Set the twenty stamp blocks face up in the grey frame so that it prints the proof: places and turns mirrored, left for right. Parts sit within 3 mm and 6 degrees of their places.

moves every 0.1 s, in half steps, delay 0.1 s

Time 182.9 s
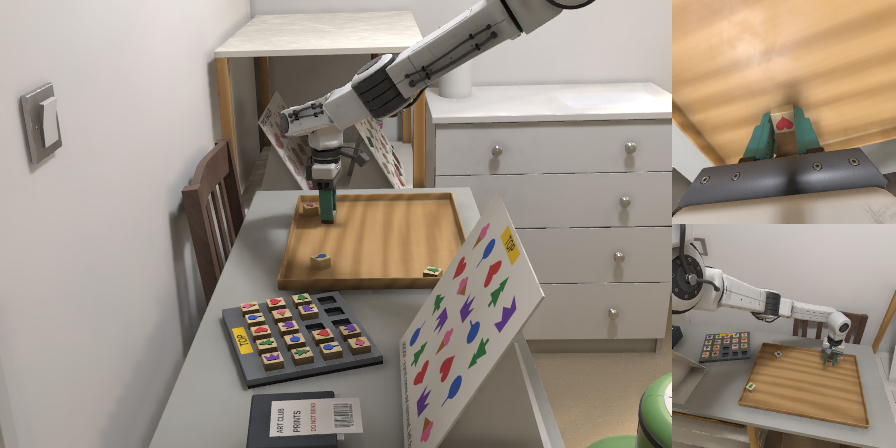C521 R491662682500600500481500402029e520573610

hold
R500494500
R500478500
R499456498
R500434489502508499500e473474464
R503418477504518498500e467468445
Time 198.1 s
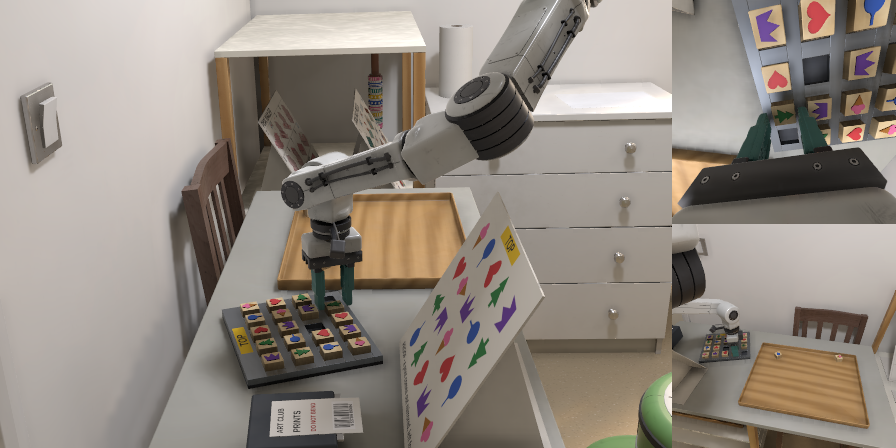C521 R494657565499600501405500468040e551563513

R496420545499486498500e471466500
R491422569499486498500e456474515
R490436592500486500500e445488533
R489452603500486500500e438496547
R488474610500486500500
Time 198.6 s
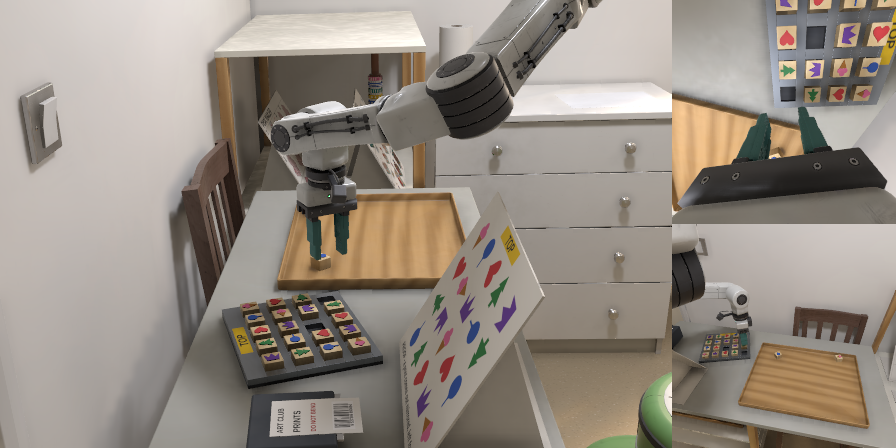C521 R492638582499600500411500455040e539558519

R487492615500486500500
R487514610500486500500
R487540604500486500500e450534585
R490556585500486500500
R494562562500486500500
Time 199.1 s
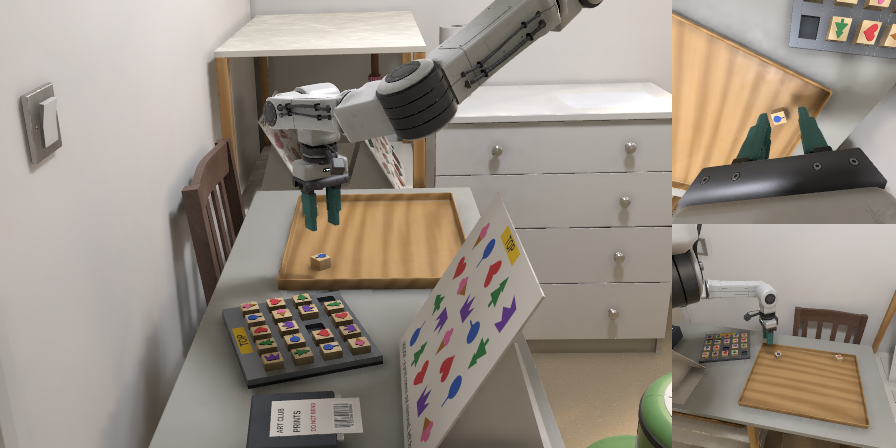C521 R489641610500600500417500444040e525566540

R496556537500488500500
R498542516500490500500
R500524504
hold
hold
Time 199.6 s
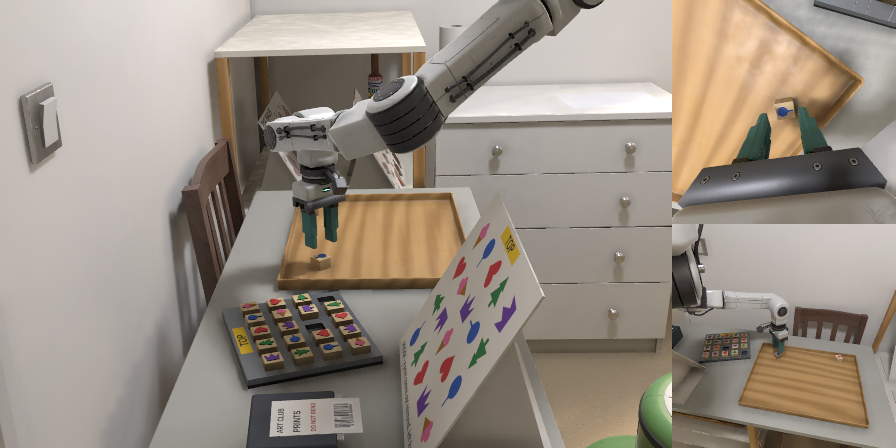C521 R489653617500600500422500437040e525571547

hold
hold
hold
R498514501
R495530502
R496538502
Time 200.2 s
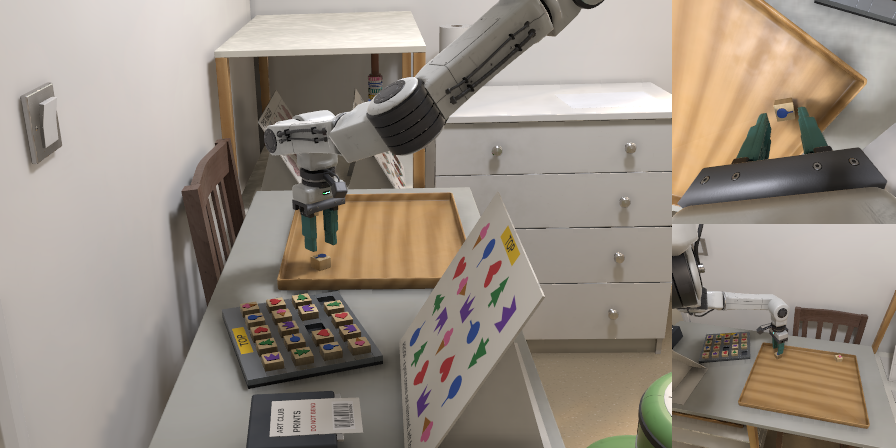C521 R488656618500600500422500437040e525573548

R500534500501502502500
R500524500
R500514500
Re497498503
R500502500
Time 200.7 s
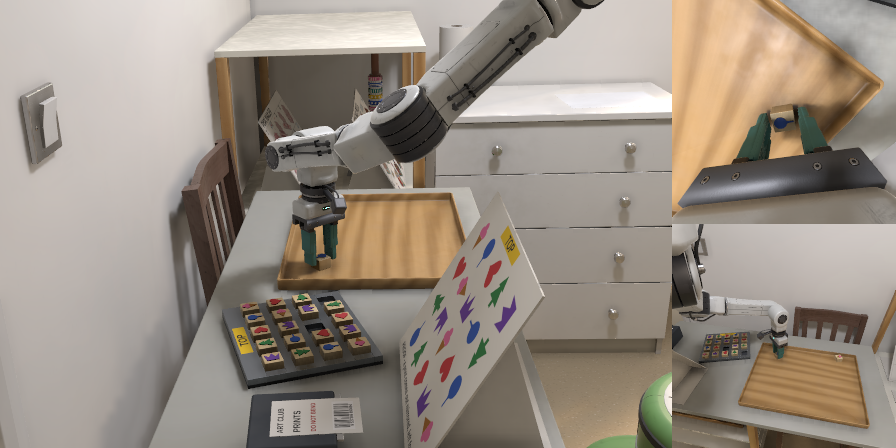C521 R488662618500600500422500438040e526575549

hold
hold
R502498499500500500460
hold
hold
hold
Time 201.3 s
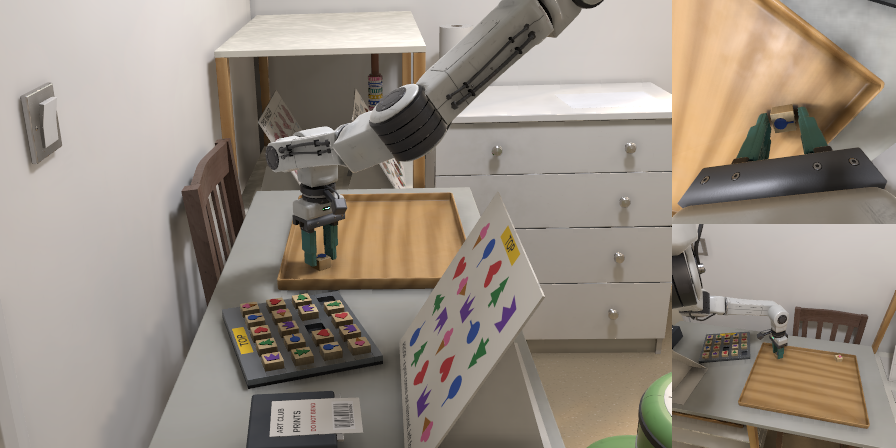C521 R488662617499600500422500438040e526575549

hold
hold
R500496500
R500478500
R500456500502500499500
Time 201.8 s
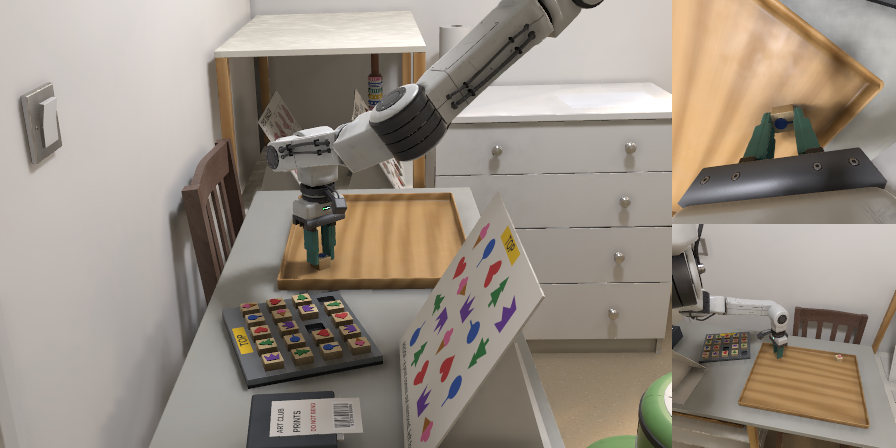C521 R488660617500600500422500438029e526574549

R501434493504506498500
R502420479505512496500e497460458
R504420459507516495500e507456442
R506430438507516497500e522460431
R508446420507516497500e539470424
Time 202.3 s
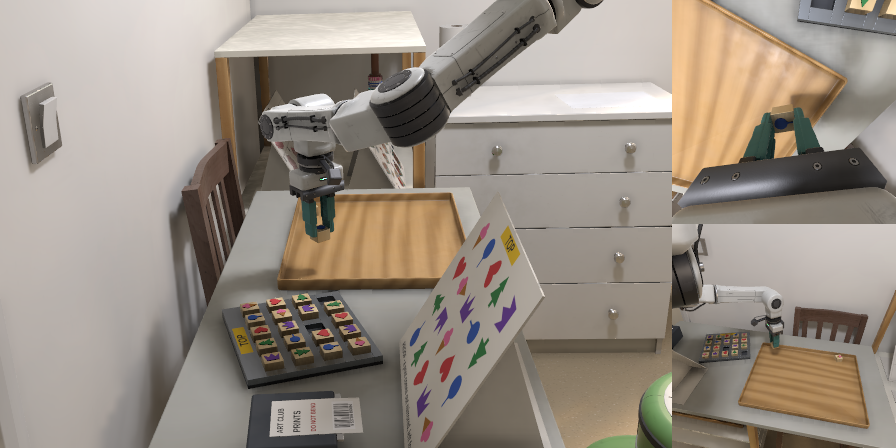C521 R488641609502600505416504446029e528565536

R508464409507516497500e548474424
R509486406509516496500e554484430
R508504405507516497500
R508528409507516497500
R508546418507516497500
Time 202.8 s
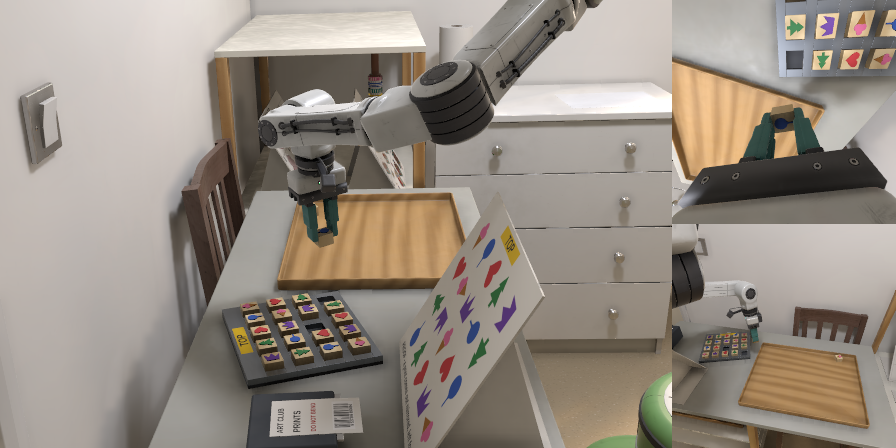C521 R491639584506599512409510460029e542562519

R507558438508516499500
R506560458506514499500
R503548477504510500500
R502534490504508500500e504512505
R501516497
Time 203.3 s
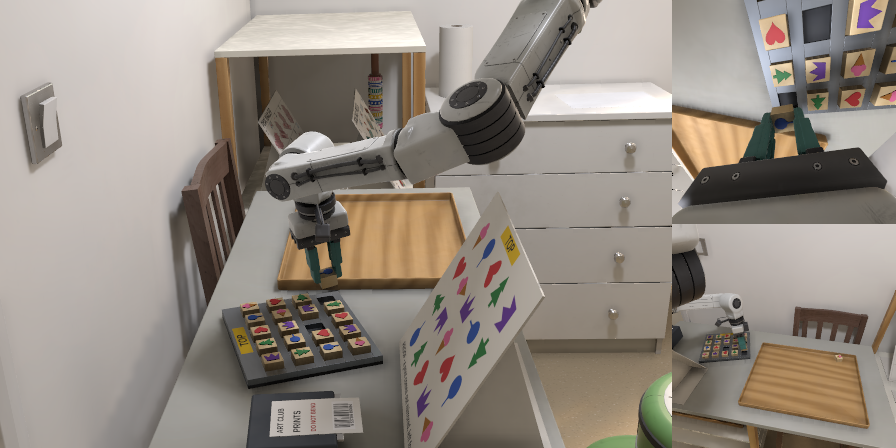C521 R492652574509598517405514472029e549568517

hold
hold
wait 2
R500514500
R499528498502500499500
R500528500
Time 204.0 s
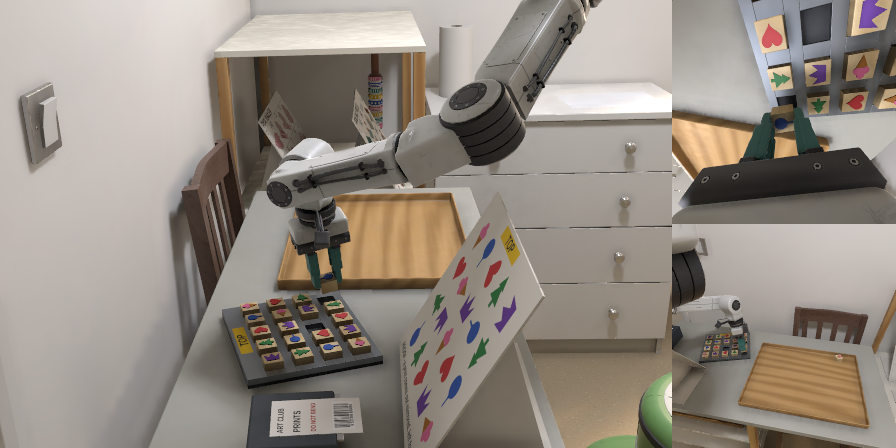C521 R492655574509598517405514472029e549570518

R500518500
R499508498
R498504496
R498502495497500503500
R498502496493500505500
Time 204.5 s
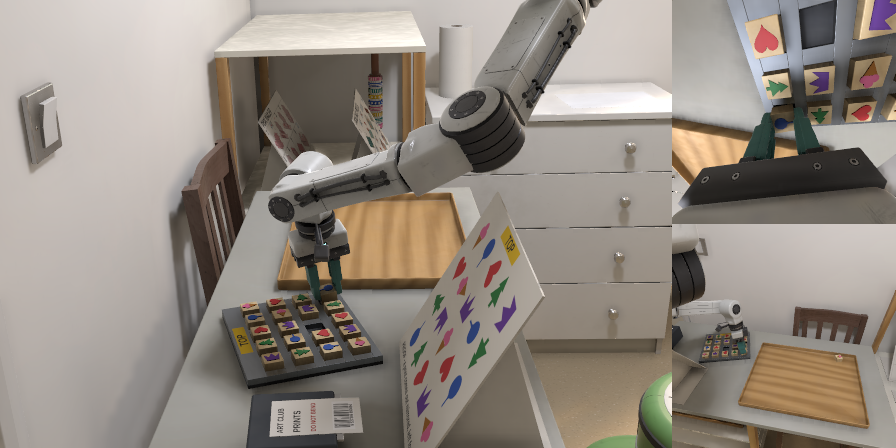C521 R491659573509598518405514472029e549571519

R499504498488500507500
R500504500482500508500
R503506501480500509500
R503506501483500510500
R503508501490500507500
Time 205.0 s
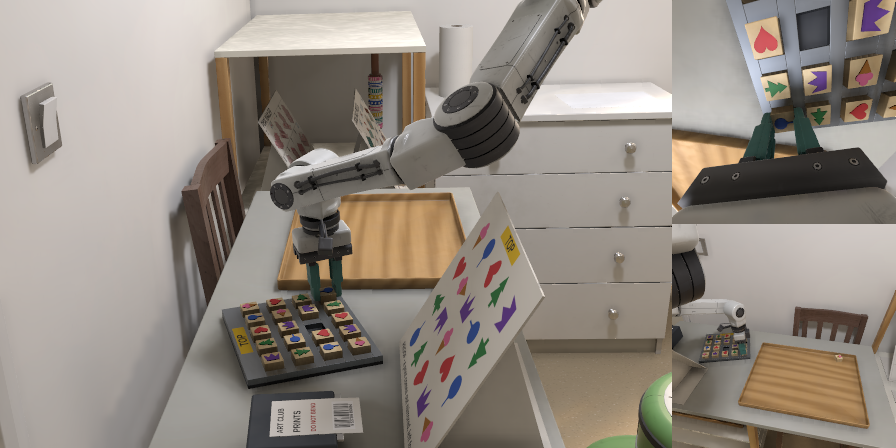C521 R491660574502600504404503471029e546569520

R503508503
R503506501
hold
hold
R503502501499500498511
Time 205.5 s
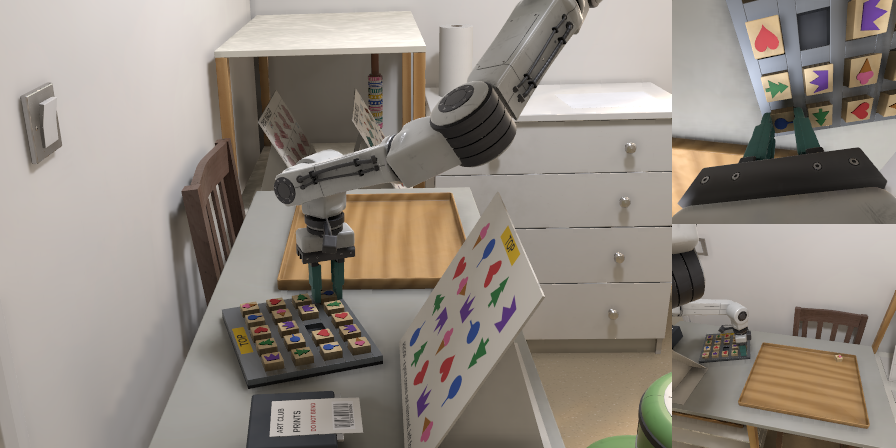C521 R491661574499600501404500471029e546569520

hold
hold
hold
hold
hold
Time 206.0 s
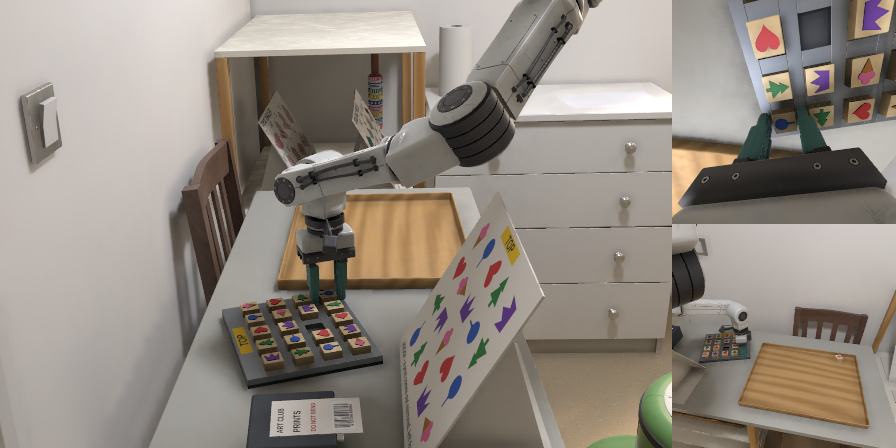C521 R492661574500600501404500471040e546569520

R501486502
R501466502
R498446510e490468487
R495430524
R491422550
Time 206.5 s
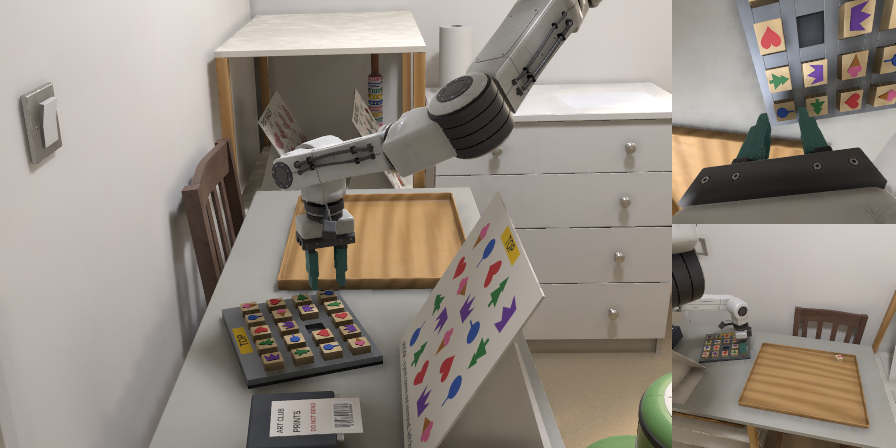C521 R491651576500600501404500471040e544564518

R490424577
R487434600
R484450612e428488565
R485466609
R488478593
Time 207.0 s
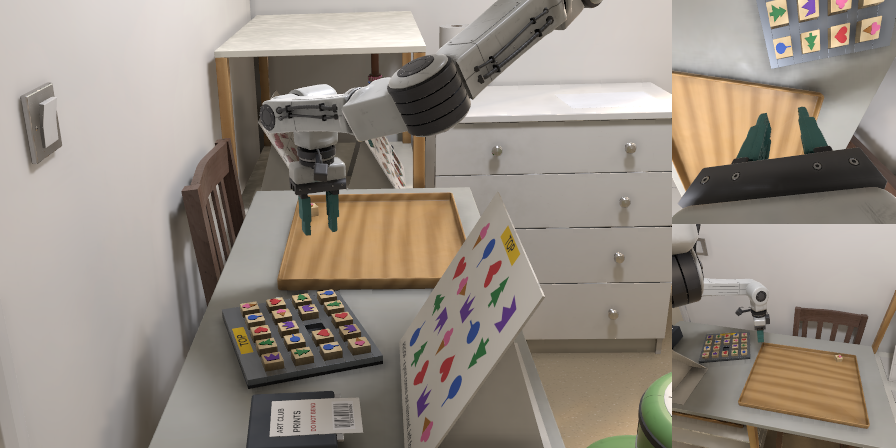C521 R488635602500600501404500471040e528560531

R493486569
R493492544500500500500
R496494526
hold
hold
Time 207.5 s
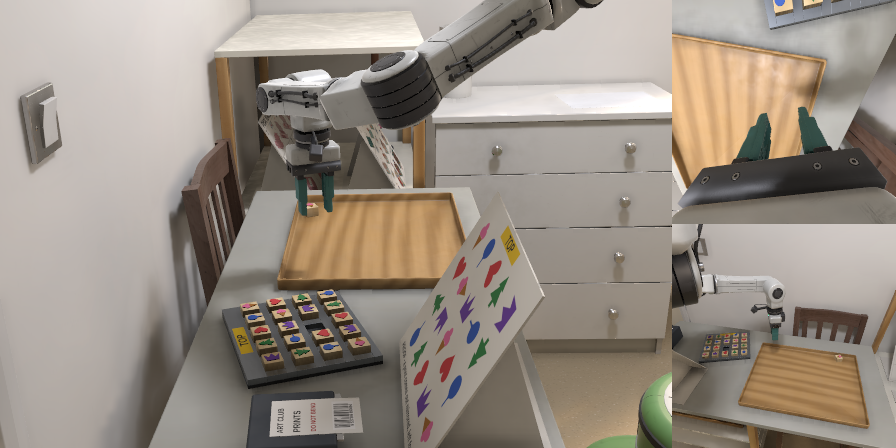C521 R487633613500600500404500471040e522560539

hold
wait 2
B500496500
B500485500
B500471500
B499460500
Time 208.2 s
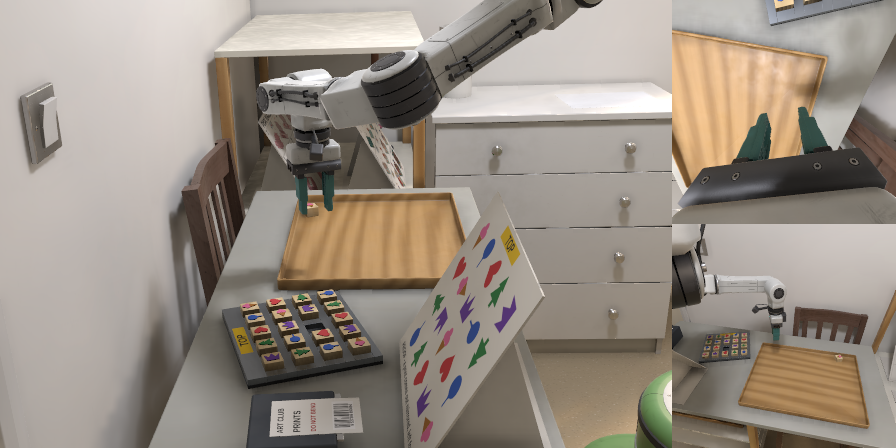C521 R487633617500600501404500471040e523560546

B499455500
B500455500
B500461500
B499472500
B499487500
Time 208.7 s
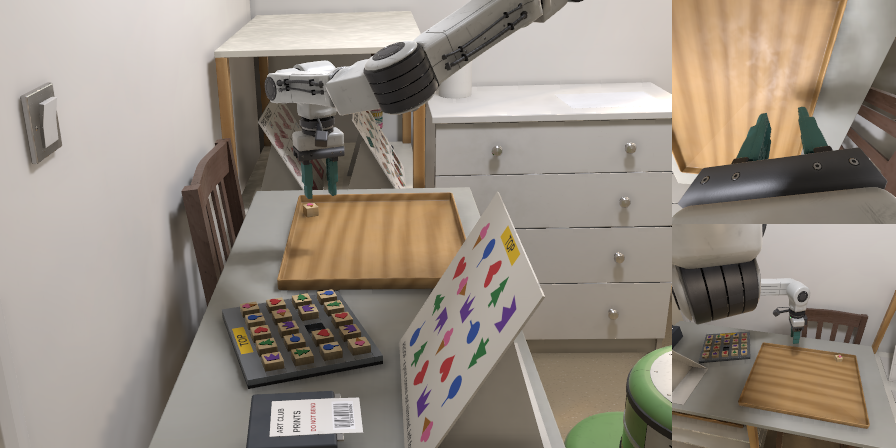C521 R489633640500600500404500471040e525560568

hold
hold
hold
hold
hold
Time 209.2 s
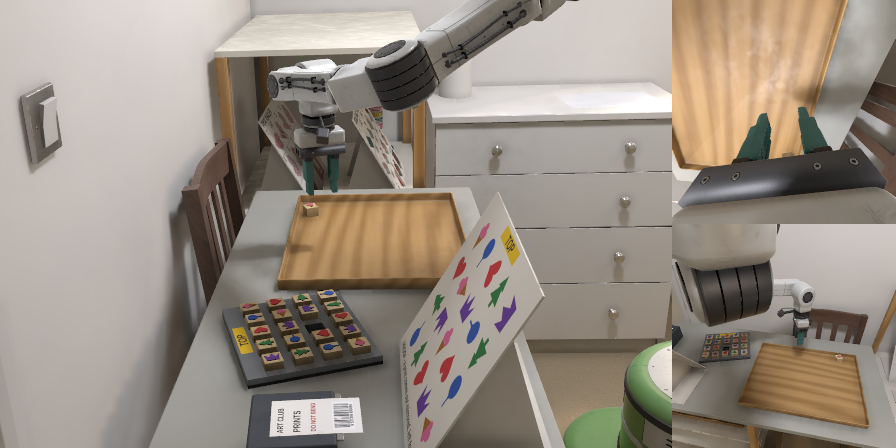C521 R489633642500600501404500471040e525560569

R498498521
R493498544500498500500
R489498570
R488496586500498500500
R487498600500498500500e463500589
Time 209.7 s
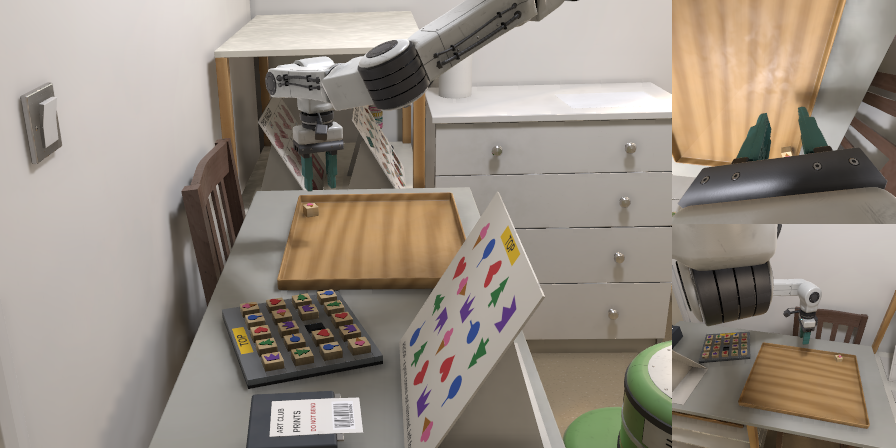C521 R488633653500600500405501470040e520561580

R486504607e465498599
R484514608501498502500e472502604
R486526607501496502500e481508607
R485540600
R488552591500498500500
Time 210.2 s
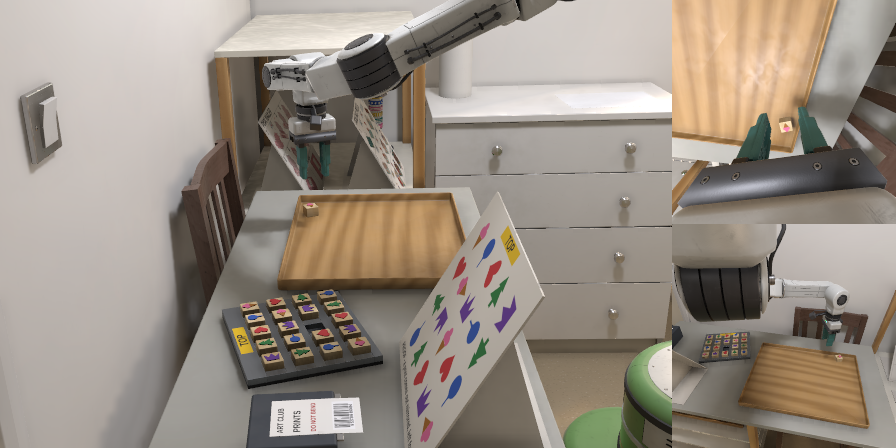C521 R484637681500600500405500468040e513563608

R491562569
R492562547501498502500
R495550524
R498534510501498502500
R498516501
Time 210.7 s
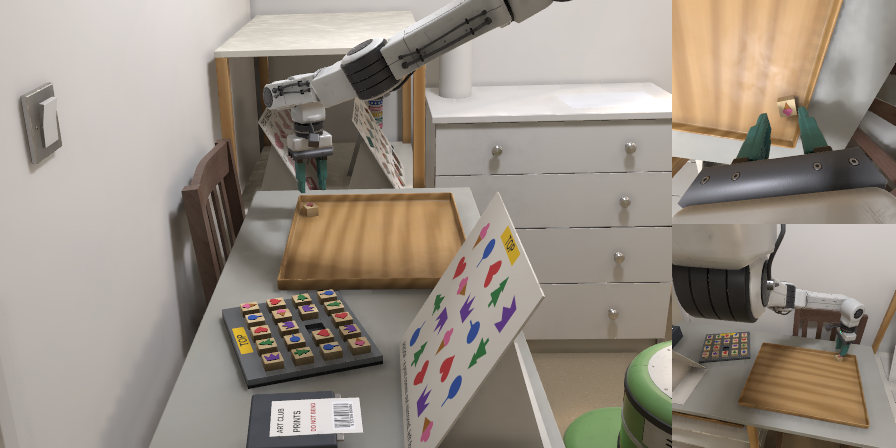C521 R482651695500600500406500467040e517568624

hold
hold
hold
hold
R499514498
